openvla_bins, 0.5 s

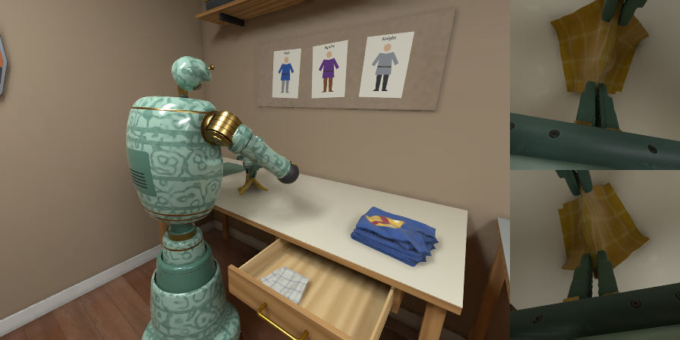R -15 37 1334, -11 79 60, 96 -8 28, 9. L -41 9 1424, 10 100 1, -95 10 -29, 3. Base. Camera 1320, -1 -96 -29

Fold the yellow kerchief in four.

125 130 140 119 129 124 113 128 128 128 108 128 122 0 128 128 128
